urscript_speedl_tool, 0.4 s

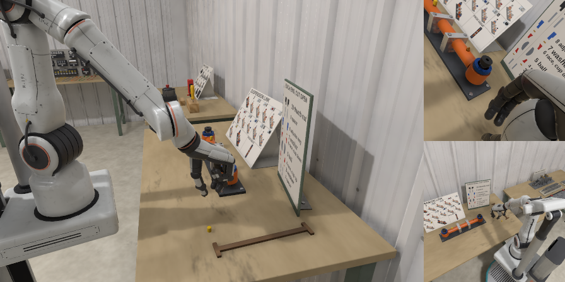R -18 448 708, 0 100 1, 78 -1 62, 23, tips 21 44 177, 33 89 178, 9 89 178, -14 57 94, -30 56 85. Base. Camera 549, -1 38 93, 100 3 0

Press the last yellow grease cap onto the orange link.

speedl(in_tool([-0.162, -0.131, 0.057, 0.00, 0.01, -0.13]), a=5)
rq_move(212)
set_thumb([0.000, 0.000, 0.000])
set_index([0.000, 0.000, 0.000])
set_middle([0.000, 0.000, 0.000])
set_ring([0.000, 0.000, 0.000])
set_little([0.000, 0.000, 0.000])
set_base([0.000, 0.000, 0.000])
